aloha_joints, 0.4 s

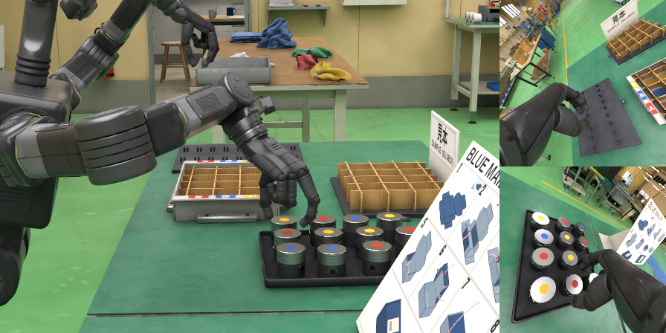R joints 127 62 -104 119 -114 97 -85, 508 -330 74, 2 -2 -100, 73 -68 2, 58, tips 15 10 124, 24 83 125, 6 84 125, -10 40 66, -21 39 60. L joints 130 69 -69 109 92 -103 39, 441 334 258, 0 0 -100, -100 1 0, 13, tips 15 -32 124, 23 -61 125, 6 -61 125, -10 -40 65, -21 -39 60. Torso joints 149. Base. Camera 233 -1532 486, 17 95 -26, 98 -18 -2
[2.277, 1.208, -1.197, 1.909, 1.600, -1.797, 0.687, 0.14, 0.015, -0.032, 0.124, 0.023, -0.061, 0.125, 0.006, -0.061, 0.125, -0.010, -0.040, 0.065, -0.021, -0.039, 0.060, 2.223, 1.085, -1.811, 2.069, -1.994, 1.687, -1.476, 0.61, 0.015, 0.010, 0.124, 0.024, 0.083, 0.125, 0.006, 0.084, 0.125, -0.010, 0.040, 0.066, -0.021, 0.039, 0.060, 0.149, 0.000, 0.000, 0.000]

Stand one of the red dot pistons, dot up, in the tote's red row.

[2.277, 1.208, -1.197, 1.908, 1.600, -1.797, 0.687, 0.14, 0.015, -0.033, 0.124, 0.023, -0.061, 0.125, 0.006, -0.061, 0.125, -0.010, -0.040, 0.066, -0.021, -0.039, 0.059, 2.183, 1.100, -1.829, 2.085, -2.036, 1.657, -1.454, 0.61, 0.015, 0.010, 0.124, 0.024, 0.084, 0.125, 0.007, 0.083, 0.125, -0.010, 0.040, 0.067, -0.021, 0.039, 0.060, 0.149, 0.000, 0.000, 0.000]
